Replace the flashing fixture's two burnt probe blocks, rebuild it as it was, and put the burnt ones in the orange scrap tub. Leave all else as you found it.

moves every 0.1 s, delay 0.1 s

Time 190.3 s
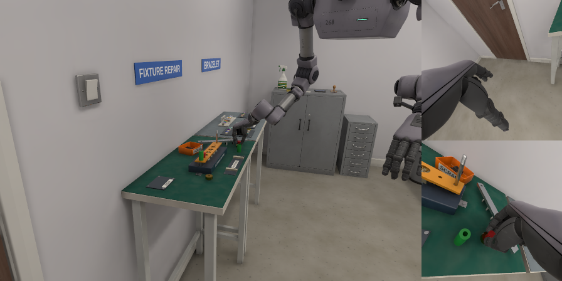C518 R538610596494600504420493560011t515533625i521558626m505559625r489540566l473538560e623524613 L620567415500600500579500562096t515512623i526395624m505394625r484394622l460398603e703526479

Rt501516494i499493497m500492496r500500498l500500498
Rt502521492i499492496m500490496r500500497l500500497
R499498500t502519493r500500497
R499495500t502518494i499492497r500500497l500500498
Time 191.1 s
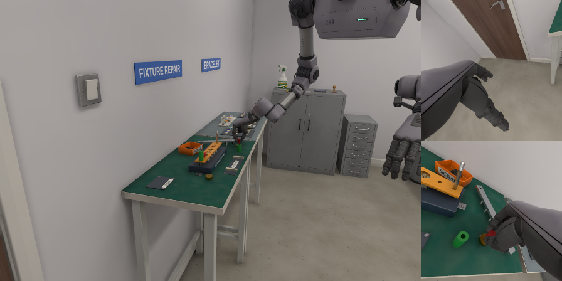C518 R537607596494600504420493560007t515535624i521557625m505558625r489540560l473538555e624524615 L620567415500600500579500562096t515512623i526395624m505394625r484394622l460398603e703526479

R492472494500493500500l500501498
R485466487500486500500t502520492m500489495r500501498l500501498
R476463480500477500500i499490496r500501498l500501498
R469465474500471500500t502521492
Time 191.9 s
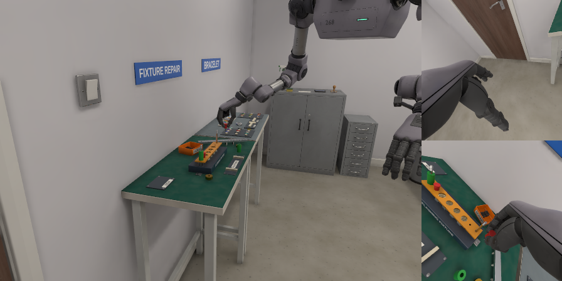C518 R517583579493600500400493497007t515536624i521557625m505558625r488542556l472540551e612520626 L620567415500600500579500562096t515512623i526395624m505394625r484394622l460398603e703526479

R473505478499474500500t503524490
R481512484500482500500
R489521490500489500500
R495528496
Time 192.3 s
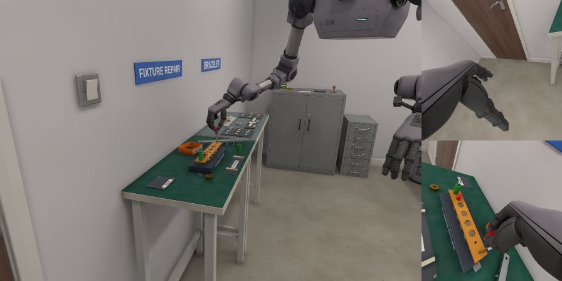C518 R506586570494600498407493463007t515536624i521557625m505558625r488543556l472540551e599522625 L620567415500600500579500562096t515512623i526395624m505394625r484394622l460398603e703526479

R499528499500499500500
R501519500
R501511500
R500504500
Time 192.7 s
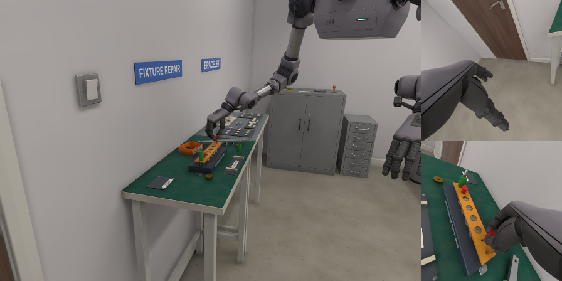C518 R506595569494600498408494461007t515536624i521557625m505558625r488543556l472540551e599525619 L620567415500600500579500562096t515512623i526395624m505394625r484394622l460398603e703526479

hold
hold
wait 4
R500501500
R501503500
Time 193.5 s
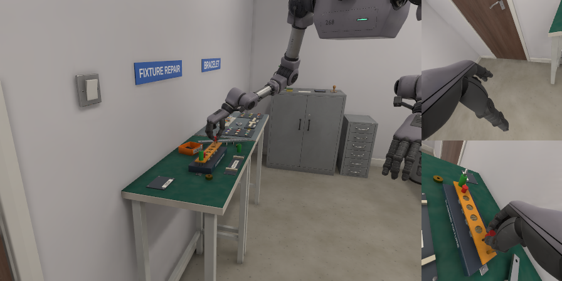C518 R506596569494600498408493461007t515536624i521557625m505558625r488543556l472540551e599526618 L620567415500600500579500562096t515512623i526395624m505394625r484394622l460398603e703526479

R501504500
R500505500
R500505500
R500505500
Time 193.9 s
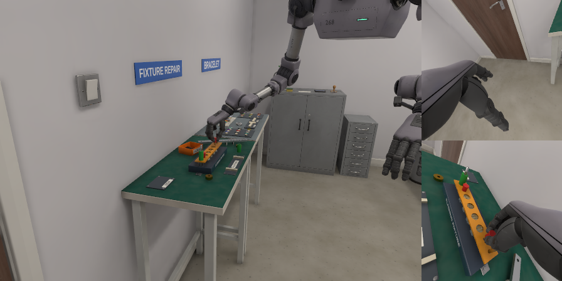C518 R506598569494600498408493461007t515536624i521557625m505558625r488543556l472540551e599526617 L620567415500600500579500562096t515512623i526395624m505394625r484394622l460398603e703526479

R500504500
R500504500
hold
hold
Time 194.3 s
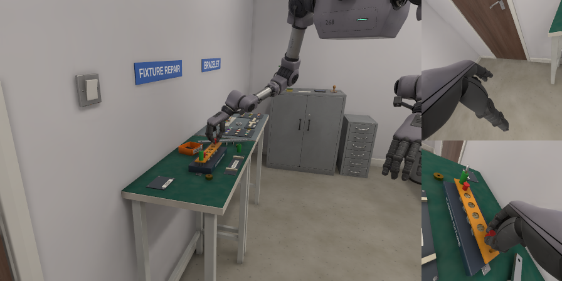C518 R506599569494600498408493461007t516536624i521557625m505558625r488543556l472540551e599526617 L620567415500600500579500562096t515512623i526395624m505394625r484394622l460398603e703526479

hold
R500503500t503529487i499485494m500485492
R501504500t504535482i499482491m500482489
R501506500t504536481i498481491
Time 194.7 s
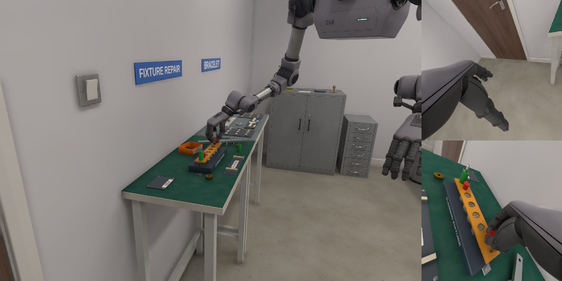C518 R506600569494600498408493461006t515536624i521557625m505558625r488543556l472540551e599527616 L620567415500600500579500562096t515512623i526395624m505394625r484394622l460398603e703526479

R502509500m500482489
R503510500m500482490
R503512501499500500500
R503512501
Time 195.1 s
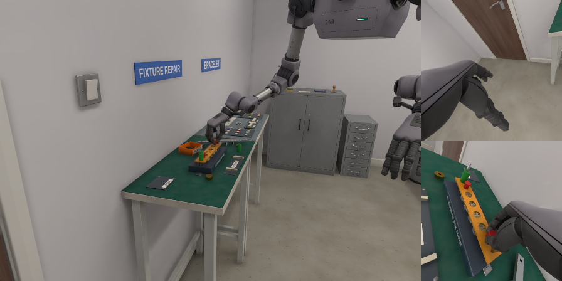C518 R506601569494600498408494461006t515536623i521556624m505557624r488544556l472540551e599527615 L619567415500600500579500562096t515512623i526395624m505394625r484394622l460398603e703526479

R503510501t505537480
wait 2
R503508501t505534483i499484493m500484492
R502506501t504531485i499486494m500486493
R501503501t504530486
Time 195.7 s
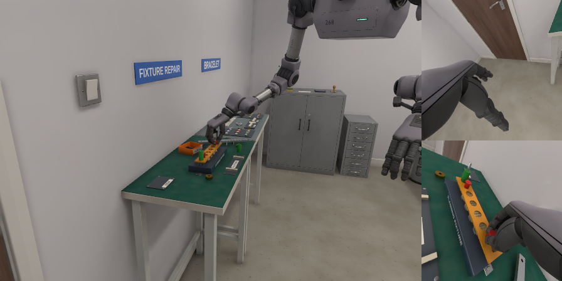C518 R506602569494600497408493460006t515536623i521556624m505557624r488544556l472540551e599527615 L619568415500600500579500562096t515512623i526395624m505394625r484394622l460398603e703526479

R501500501t504528487i499487494m500487493
R500499500m500487494
R500497500t503527488i499487495
Rt503526489m500487494
Ri499487495
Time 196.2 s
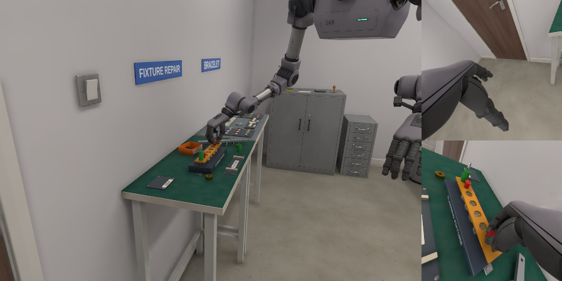C518 R506601569494600497408494461006t515536623i521557625m505558625r488543557l472540551e599527616 L620567415500600500579500562096t515512623i526395624m505394625r484394622l460398603e703526479

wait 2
Rt501513496i499493498m500493497
Rt500500499i500499500m500499500r500499500
Rt500499500i500501500m500501500r500501500
Rr500501500
Ri500501500m500501500r500500499
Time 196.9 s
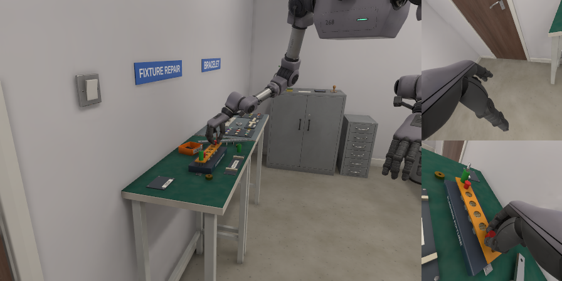C518 R506601569494600497408494461010t515533624i521558625m505559625r488543557l472540551e599527616 L620567415500600500579500562096t515512623i526395624m505394625r484394622l460398603e703526479

Rt500500499i500501500r500499500
Rt500496499i500505499m500505499
Rt500492500i501510499m500509499r500497503l500499504
Rt500489501i501511500m500511500r500499505
Rt500493501i501507501m500507501r500497508l500499504
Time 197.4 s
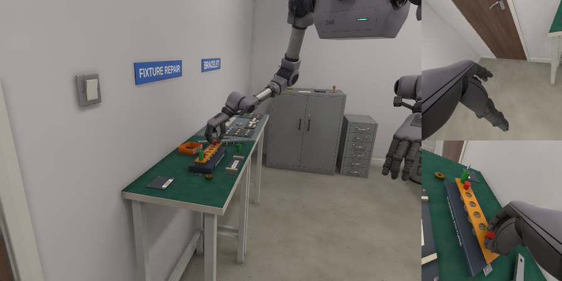C518 R506601569494600497408493461023t515527624i522566625m505566625r488542559l472540553e599527616 L620567415500600500579500562096t515512623i526395624m505394625r484394622l460398603e703526479

Rt500497501r500499507l500499504
Rm500499500r500499504l500499504
R499496500t500501500m500499500l500499504
R499490500
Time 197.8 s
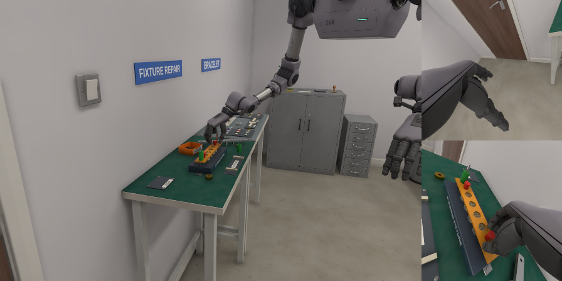C518 R506600569494600497408493461033t515522625i523570626m505571626r489540566l473538558e599527616 L620567415500600500579500562096t515512623i526395624m505394625r484394622l460398603e703526479

R501480501
R505469502
R512465505
R522470509
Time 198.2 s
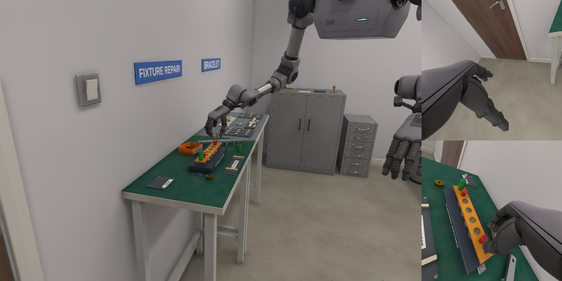C518 R507590570494600497408493461032t515523624i523570626m505570626r489540566l473538559e599524621 L620567415500600500579500562096t515512623i526395624m505394625r484394622l460398603e703526479

R533483513
R543496516501500499500
R547511517
R544524516
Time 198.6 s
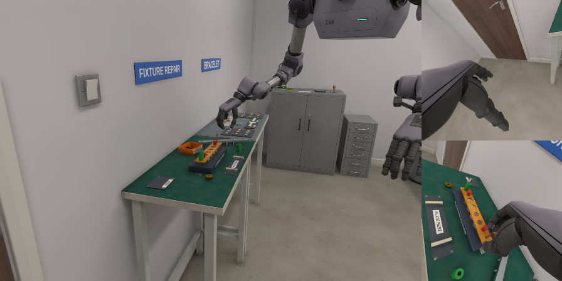C518 R520583575494600498408494461032t515523624i523570626m505570626r489540566l473538559e608516633 L619567415500600500579500562096t515512623i526395624m505394625r484394622l460398603e703526479

R534533513
R522536509
R512532505
R505523501
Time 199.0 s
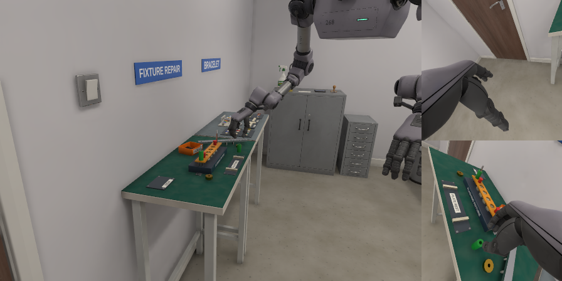C518 R536598581494600498408494461032t515523624i523570626m505570626r489540566l473538559e622514631 L620567415500600500579500562096t515512623i526395624m505394625r484394622l460398603e703526479

R501513500
hold
hold
hold
hold
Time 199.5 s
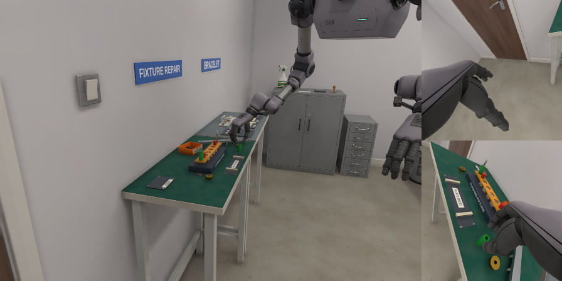C518 R537603581494600498408494461032t515523624i523570626m505570626r489540566l473538559e622517627 L620567415500600500579500562096t515512623i526395624m505394625r484394622l460398603e703526479

hold
R499504500500500499500
R498508501
R499513501
R500516501
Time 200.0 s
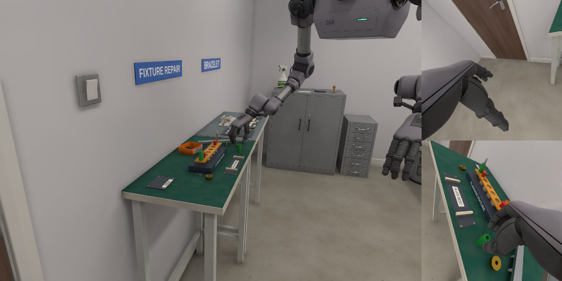C518 R536605581495600498408495461032t515523624i523570626m505570626r489540566l473538559e621517627 L620567415500600500579500562096t515512623i526395624m505394625r484394622l460398603e703526479

R500514499
R500509499
R501505500
hold
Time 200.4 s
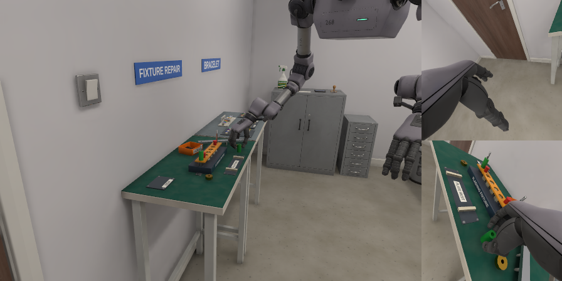C518 R536610581495600498408495461032t515523624i523570626m505570626r489540566l473538559e621520624 L620567415500600500579500562096t515512623i526395624m505394625r484394622l460398603e703526479

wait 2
Rt500504500i500496500m500496500
Rt500507500i499492500m500492500
Rt500510500i499490500m500490500
Rt500511500i499494500m500494500
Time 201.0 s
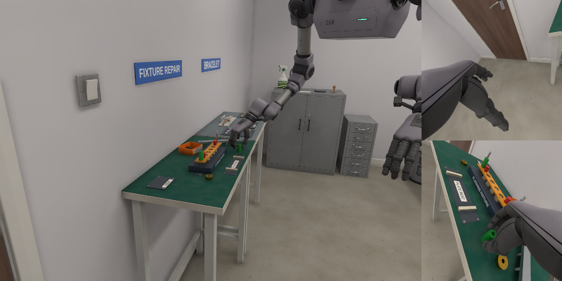C518 R536611581495600498408495461025t515526624i522567626m505567626r489540566l473538559e621520623 L620567415500600500579500562096t515512623i526395624m505394625r484394622l460398603e703526479

Rt500504500i499494500m500494500
Rt500502499i500496499m500498499
Rt501510496i499492497m500494497r500500498l500500498
Rt502520493i499490496m500492496r500500497
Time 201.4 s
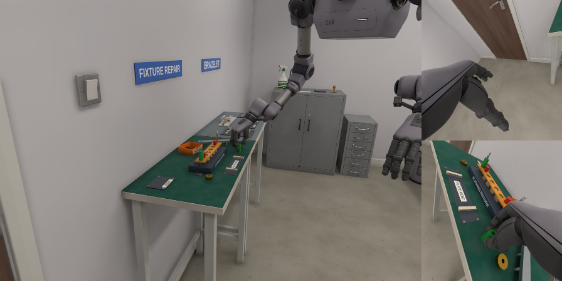C518 R536611581495600498408495461014t515532625i522561626m505560626r489540566l473538559e621520623 L620567415500600500579500562096t515512623i526395624m505394625r484394622l460398603e703526479

R499498500t503522492i499490496m500492496l500500497
R499494500i499489496m500491496r500500497
R495486500500503500500r500500497l500500498
R489476499500509500500t502520493l500500498
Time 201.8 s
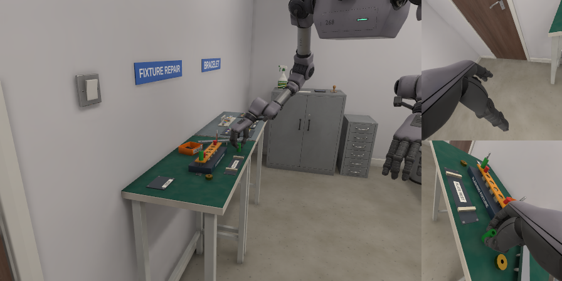C518 R536609581495600498408495461011t515534624i522560625m505559625r489540563l473538556e621519624 L620567415500600500579500562096t515512623i526395624m505394625r484394622l460398603e703526479

R482468497500513500500i499488496r500500497l500500498
R477464496500515500500
R475463496500517500500r500501497l500501498
R475462496501518500500
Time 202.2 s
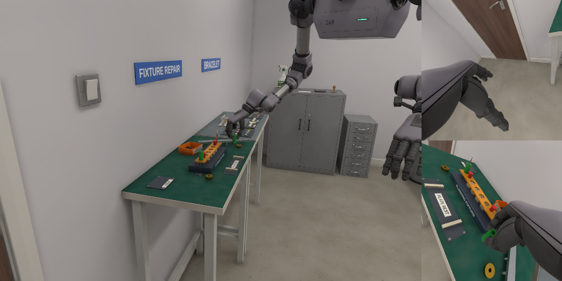C518 R529596580495600498403495478011t515534624i522560625m505559625r489540559l473538554e618518627 L620567415500600500579500562096t515512623i526395624m505394625r484394622l460398603e703526479

R476466496501517500500
R475471496501517500500r500501498l500501498
R475480496501517501500
R475489495500518501500
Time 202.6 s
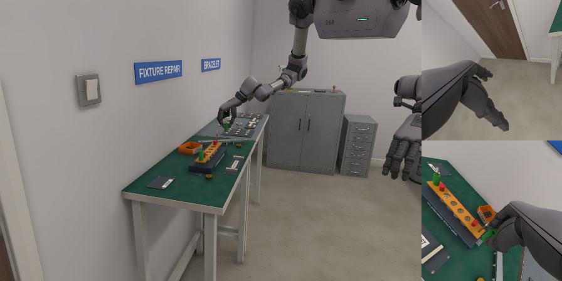C518 R518582578495600500400495504011t515534624i522560625m505559625r488541557l473539552e611521624 L620567415500600500579500562096t515512623i526395624m505394625r484394622l460398603e703526479

R479499496500515500500
R484503497501511500500
R490503498501507500500
R496502499
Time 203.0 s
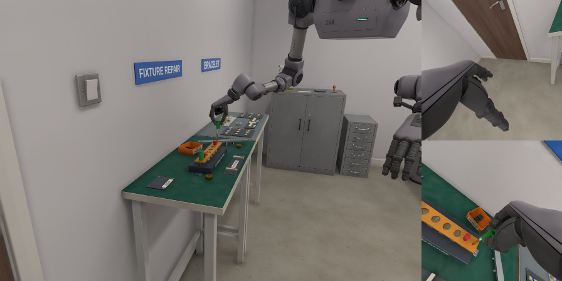C518 R509579577495600501404495527011t515534624i522560625m505559625r488542556l472540551e604527615 L620567415500600500579500562096t515512623i526395624m505394625r484394622l460398603e703526479

hold
hold
hold
hold
hold
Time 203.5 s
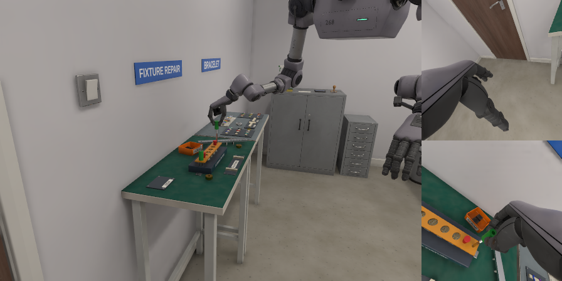C518 R508580577495600502404495529011t515534624i522560625m505559625r488542556l472540551e603528613 L620567415500600500579500562096t515512623i526395624m505394625r484394622l460398603e703526479

hold
R501502500499500501500
R502504500
R501505500
R500505500
R500504500
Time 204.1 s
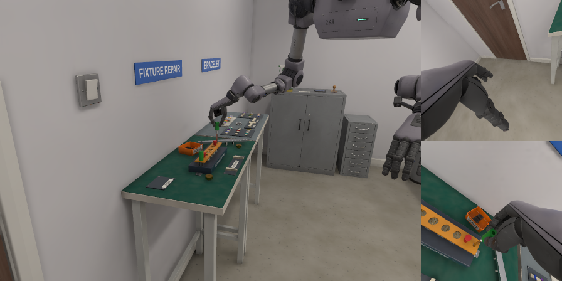C518 R508581577494600501405494529011t515534624i522560625m505559625r488542556l472540551e604528613 L620567415500600500579500562096t515512623i526395624m505394625r484394622l460398603e703526479

R500503500
hold
hold
R500500500
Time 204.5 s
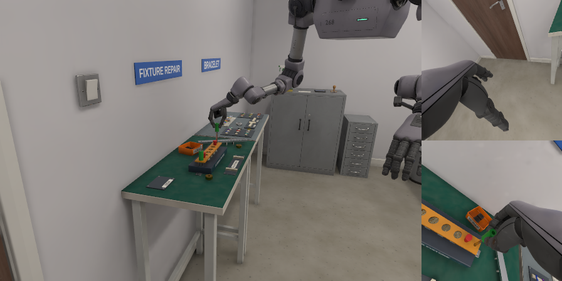C518 R508583577494600501405494529011t515534624i522560625m505559625r488542556l472540551e604528613 L620567415500600500579500562096t515512623i526395624m505394625r484394622l460398603e703526479

hold
R500501500
R500503500
R500506500
R500507500t501520493r500501500l500501500
R500507500
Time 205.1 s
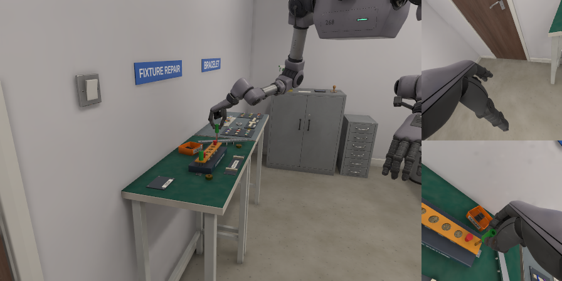C518 R508585577494600501405494529011t515534624i522560625m505559625r488542556l472540551e604528612 L620567415500600500579500562096t515512623i526395624m505394625r484394622l460398603e703526479

R500505500
R500504500
hold
hold
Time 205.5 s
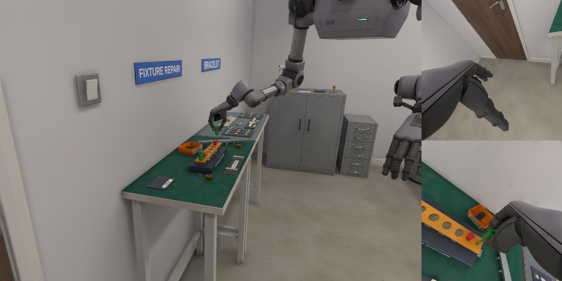C518 R508587577494600501405494529011t515533624i522560625m505559625r488543556l472541551e604528612 L620567415500600500579500562096t515512623i526395624m505394625r484394622l460398603e703526479

hold
R500505500
R501511500
R501515500
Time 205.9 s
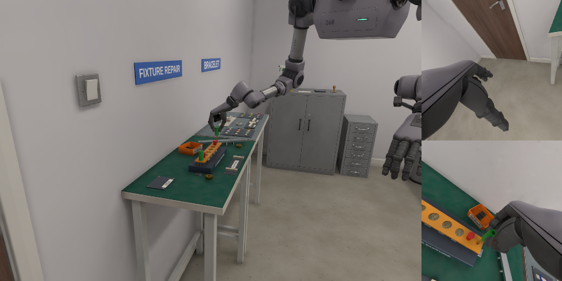C518 R508588577494600501405494529011t515533624i522560625m505559625r488543556l472541551e604529611 L620567415500600500579500562096t515512623i526395624m505394625r484394622l460398603e703526479

R500517500
R500517500
R500515500
R500511500
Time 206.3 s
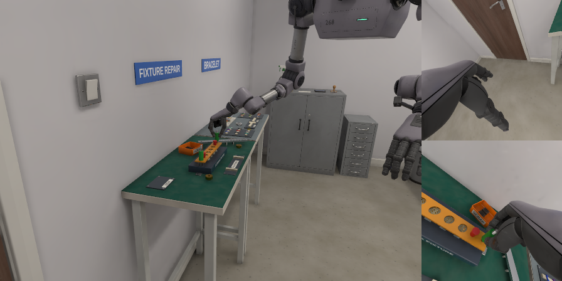C518 R508596577494600501405494529011t515534624i522560625m505559625r488543556l472541551e604530609 L620567415500600500579500562096t515512623i526395624m505394625r484394622l460398603e703526479

R500507500
hold
hold
hold
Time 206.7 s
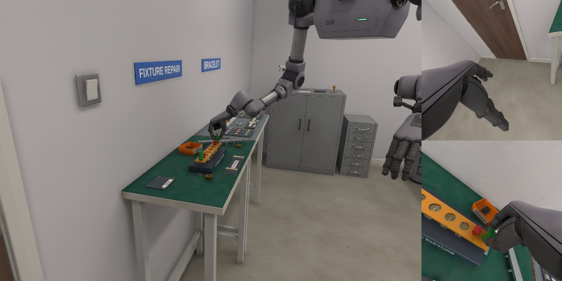C518 R508598576494600501405494529011t515534624i522559625m505559625r488543556l472541551e604530608 L620567415500600500579500562096t515512623i526395624m505394625r484394622l460398603e703526479

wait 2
Rt501510497i500494498m500496499
Rt500499500i500499500m500499500
Ri500501500m500501500
hold
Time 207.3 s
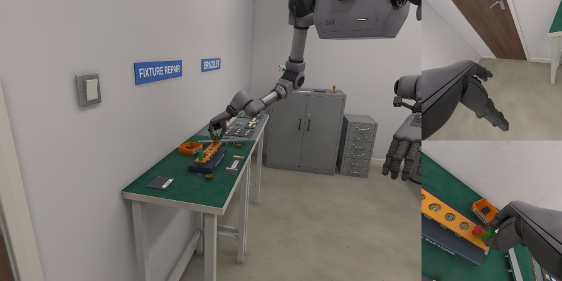C518 R508598577494600501405494529013t515532624i522560626m505559625r488543556l472541551e604530608 L620567415500600500579500562096t515512623i526395624m505394625r484394622l460398603e703526479

Rt500500499i500501500m500501500
Ri500501500m500501500
R500500500t500496500i501505500m500506500
Rt500491500i501510499m500511499r500498505l500498504
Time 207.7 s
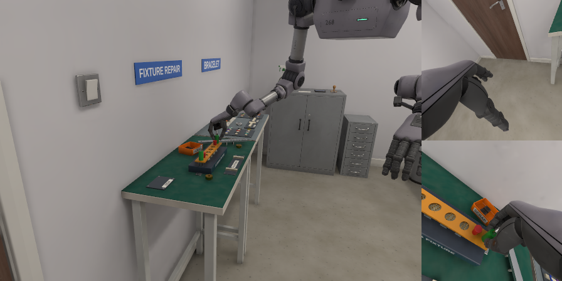C518 R508598577494600501405494529016t514531624i522562626m505561625r488543556l472541551e604530608 L620567415500600500579500562096t515512623i526395624m505394625r484394622l460398603e703526479

Rt500489501i501511500m500512500r500497506l500499504
Ri501509500m500509500r500497507l500499504
Rr500499505l500499504
Rr500500504l500499504
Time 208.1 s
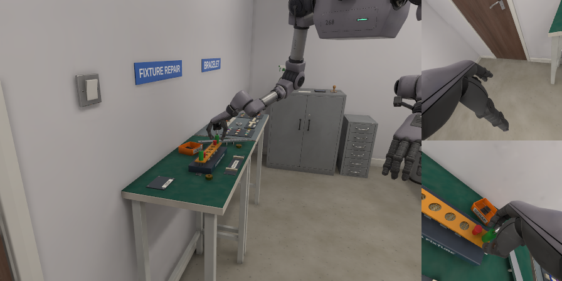C518 R508598577494600501405494529037t514521624i523573625m505573625r489540562l473539555e604530608 L620567415500600500579500562096t515512623i526395624m505394625r484394622l460398603e703526479

Rl500499503
hold
Rt501500500
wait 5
R501499502499502500500
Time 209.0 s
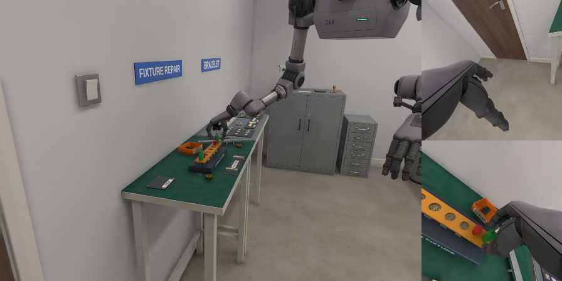C518 R508598577494600501405494529041t515519625i523575625m505575625r489540566l473538559e604530608 L620567415500600500579500562096t515512623i526395624m505394625r484394622l460398603e703526479

R501499505499505500500
R503501511500511499500
R505503518500518499500
R507505526500525499500
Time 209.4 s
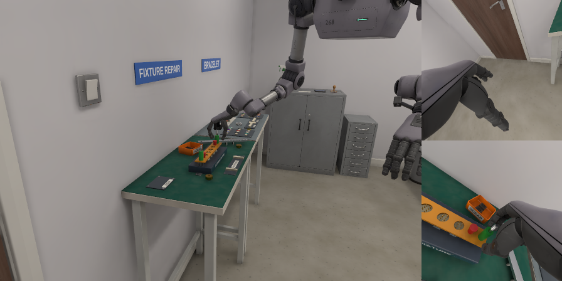C518 R509598580495600501409495541041t515519625i523575625m505575625r489540566l473538559e604530608 L620567415500600500579500562096t515512623i526395624m505394625r484394622l460398603e703526479

R509506535500532498500
R509505538499536498500
R509505539499537498500
R509506536500535498500
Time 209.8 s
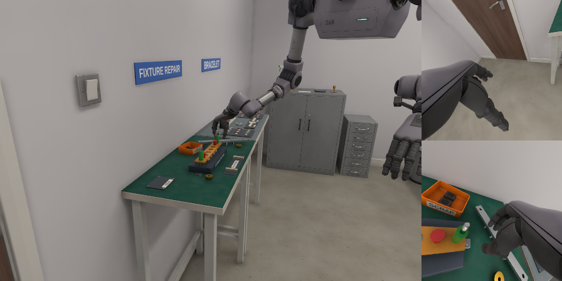C518 R513601595498600501439498579041t515519625i523575625m505575625r489540566l473538559e601529610 L620567415500600500579500562096t515512623i526395624m505394625r484394622l460398603e703526479

R508505531500529498500
R506505522499521499500
R504505515500514499500
R502504508500508499500
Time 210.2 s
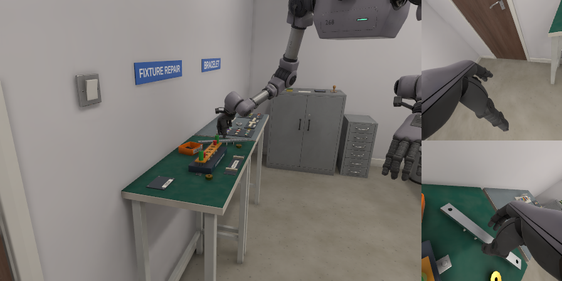C518 R517603607500600500473500596041t515519625i523575625m505575625r489540566l473538559e595528613 L620567415500600500579500562096t515512623i526395624m505394625r484394622l460398603e703526479

hold
hold
hold
hold
hold
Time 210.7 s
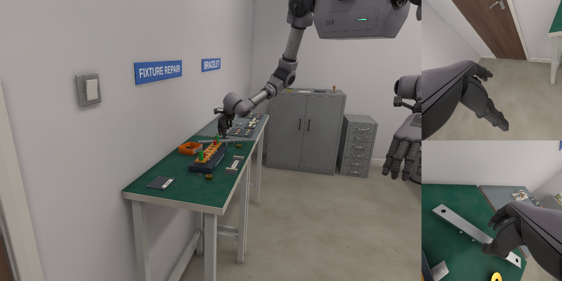C518 R517604608500600500478500597041t515519625i523575625m505575625r489540566l473538559e594528614 L620567415500600500579500562096t515512623i526395624m505394625r484394622l460398603e703526479

R500503499500501500500
R500508499500503500500
R500513499
R500516500
